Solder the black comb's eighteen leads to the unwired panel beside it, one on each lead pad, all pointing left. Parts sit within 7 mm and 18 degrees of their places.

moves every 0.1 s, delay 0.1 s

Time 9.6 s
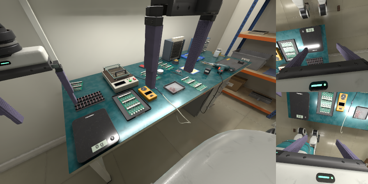C539 R523533309500600500584500555128e594491308 L433559303500600500416500445128e399504237 E467539

hold
R500498500 L500498500
R500491500e500491500 L500491500e500491500
R500483500e500482500 L500483500e500482500
R500478500e500478500 L500477500e500478500
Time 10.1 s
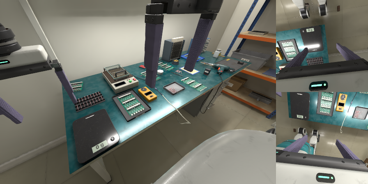C539 R523532309500600500584500555128e594492308 L433559303500600500416500445128e399505237 E467539

R500474500e499478500 L500474500e501478500
R500475500e499478500 L500476500e501478500
R500479500e500479500 L500479500e500479500
R500480500e500479500 L500480500e500480500
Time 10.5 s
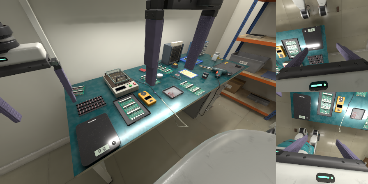C539 R523531309500600500584500555128e593491308 L433558303500600500416500445128e400505237 E467539

R500480500e500479500 L500480500e500480500
R500483500e501480500 L500483500e499480500
R500490500e502485501 L500490500e499485500
L500497500
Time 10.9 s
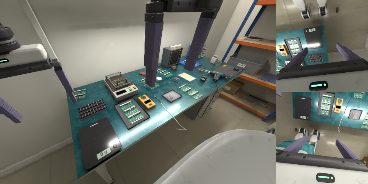C539 R523532309500600500584500555128e593491308 L433559303500600500416500445128e400505237 E467539

hold
R500499500
hold
hold
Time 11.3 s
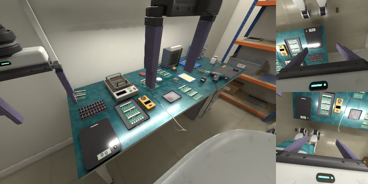C539 R523533309500600500584500555128e594491308 L433560303500600500416500445128e399504237 E467539

hold
L501500500
L503502500500499500500
L506503500500497501500
L509505500499496501500
